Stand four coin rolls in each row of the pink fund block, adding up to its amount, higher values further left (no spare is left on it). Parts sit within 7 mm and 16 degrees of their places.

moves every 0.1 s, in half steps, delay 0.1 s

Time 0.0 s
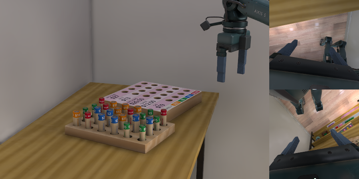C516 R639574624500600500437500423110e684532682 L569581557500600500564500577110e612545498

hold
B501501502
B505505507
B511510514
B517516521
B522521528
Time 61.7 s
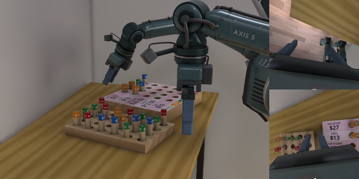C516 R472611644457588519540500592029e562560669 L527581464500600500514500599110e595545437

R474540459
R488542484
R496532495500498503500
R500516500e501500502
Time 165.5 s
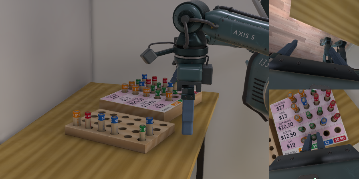C516 R540619675463588530562500578017e625581696 L527581464500600500514500599110e595545437

R500540500
R500548500
R502540499
R502526499
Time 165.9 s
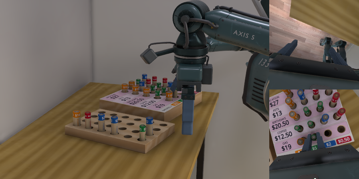C516 R540629675463588530562500578017e626582696 L527581464500600500514500599110e595545437

R500512500
hold
hold
hold
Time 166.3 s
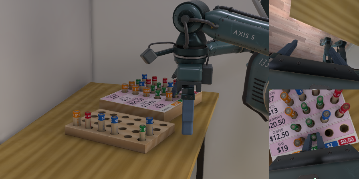C516 R540631675463588530562500578017e626582696 L527581464500600500514500599110e595545437

R500500500500500500512
hold
hold
hold
R500488500
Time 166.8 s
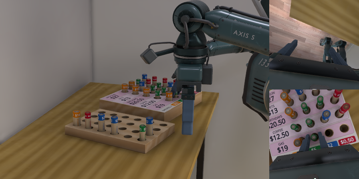C516 R540631675462588530562500578029e626582696 L527581464500600500514500599110e595545437

R500468500
R497446492
R493428480500498500500
R486428455500496500500
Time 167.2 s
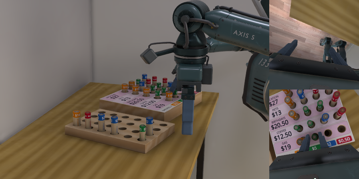C516 R540623674462588530562500578029e624581696 L527581464500600500514500599110e595545437

R476440425500494500500e425460497
R466458403500492500504
R465474394502490499500
R465492391500490500500
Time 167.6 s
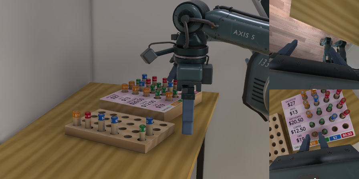C516 R534611658461588528558500581033e605571695 L527581464500600500514500599110e595545437

R464498389500490500500
R464500389499490498500e392452454
R464500389497488500500
R464500389498488501500
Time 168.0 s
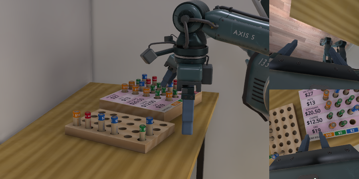C516 R527610635460588526552499585033e582562685 L527581464500600500514500599110e595545437

R465502388498490501500
R463500388500490500500
R464502389500490500500e419476413
R464504389498488501500
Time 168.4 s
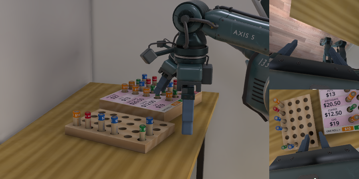C516 R519611612458588523546499589033e562557668 L527581464500600500514500599110e595545437

R465508391498488501500
R469518403500490500500
R476528423500492500500
R484534449
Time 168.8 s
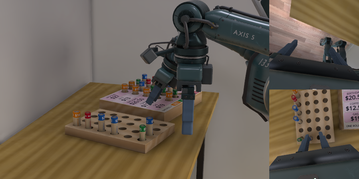C516 R512613590456588520539499592033e551557651 L527581464500600500514500599110e595545437

R492536476
R498528494
hold
hold
